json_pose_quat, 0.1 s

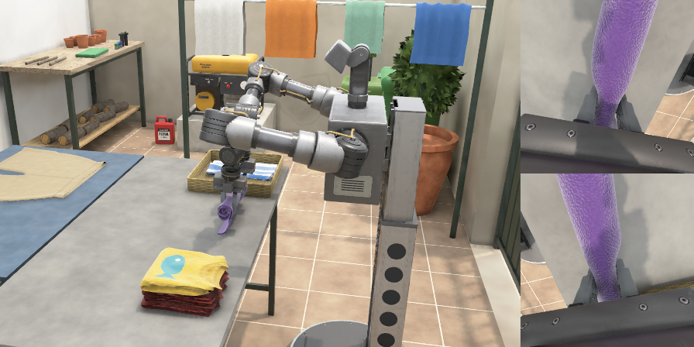R 470 -102 89, 8 5 -100, 100 0 8, 26. L 468 63 87, 8 -6 -100, -100 -1 -8, 26. Base. Camera 62 1799 923, 16 -92 -37, -98 -17 1
{"right": {"position": [0.470, -0.102, 0.089], "rotation": [0.010, 0.704, 0.708, 0.049], "gripper": 0.026}, "left": {"position": [0.468, 0.063, 0.087], "rotation": [0.009, -0.708, 0.704, -0.049], "gripper": 0.026}, "base": [0.000, 0.000, 0.000]}

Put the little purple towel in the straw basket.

{"right": {"position": [0.466, -0.093, 0.110], "rotation": [0.005, 0.726, 0.686, 0.042], "gripper": 0.025}, "left": {"position": [0.472, 0.072, 0.108], "rotation": [0.005, -0.687, 0.726, -0.040], "gripper": 0.024}}
